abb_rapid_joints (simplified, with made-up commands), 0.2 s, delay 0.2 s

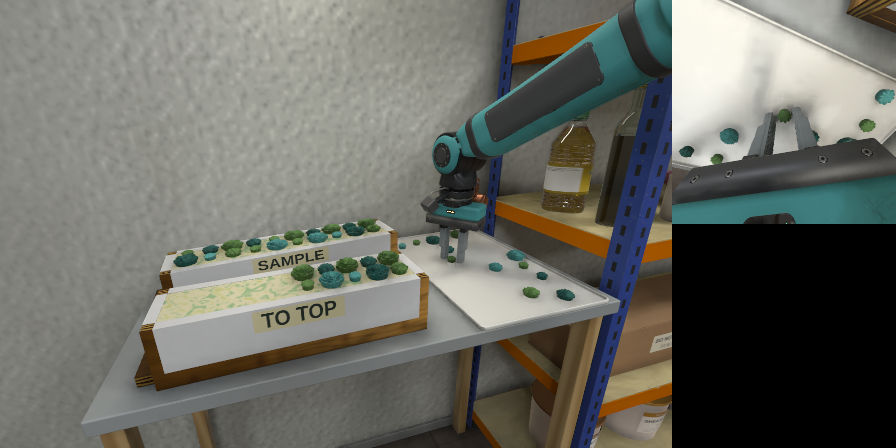R joints -10 17 101 0 62 65, 774 120 19, 0 0 -100, 82 57 0, 26. Camera 184 507 334, 92 -20 -33, -23 -97 -5
MoveAbsJ [-9.6,16.8,101.2,-0.2,61.8,64.8], v10, fine, tool0;
g_MoveTo 25.7;

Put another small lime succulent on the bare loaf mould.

MoveAbsJ [-9.6,16.8,101.3,-0.2,61.7,64.9], v10, fine, tool0;
g_MoveTo 19.7;
